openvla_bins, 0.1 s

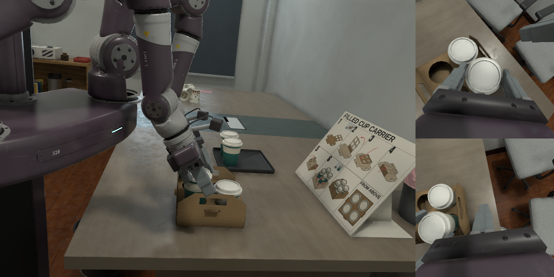R 2 116 742, 46 85 27, 8 27 -96, 0. L -25 95 865, 40 90 -15, -65 16 -74, 78. Base. Camera 493, 10 -94 -31

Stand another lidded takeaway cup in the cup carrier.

128 128 128 128 128 128 0 127 135 130 128 128 128 203 128 128 128
